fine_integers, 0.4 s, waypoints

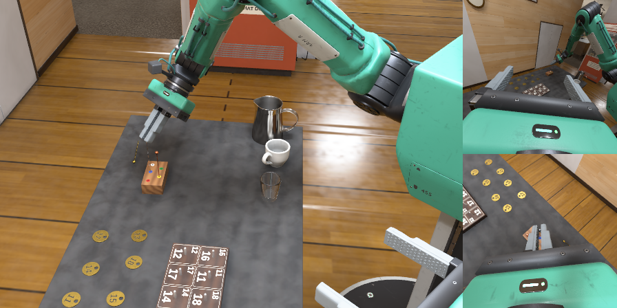R 401 -633 136, 70 -5 -71, 6 -99 13, 6. L 611 24 406, -7 -100 -7, -100 7 -3, 110. Camera 966 166 830, -57 -54 -61, -69 72 1
40121,-63319,13621,28165,1574,11519,636,61088,2450,40566,11907,-13200,11488,11000

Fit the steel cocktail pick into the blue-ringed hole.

40089,-63276,13204,28154,1574,11513,549,61084,2447,40571,11895,-13201,11499,11000
